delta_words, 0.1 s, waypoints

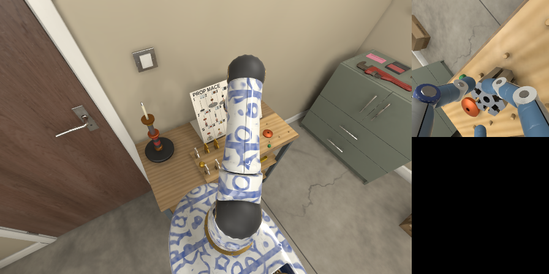R 241 767 530, 51 85 -15, -55 46 70, 50, tips 0 -15 147, 9 5 147, -64 37 147. Base. Head -29 54. Camera 867, 0 81 58, 100 0 0

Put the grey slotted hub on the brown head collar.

R right 1 down 26 near 4 tipaway 0 close 1t500500500i500499500m500500501 B499499501 E500500
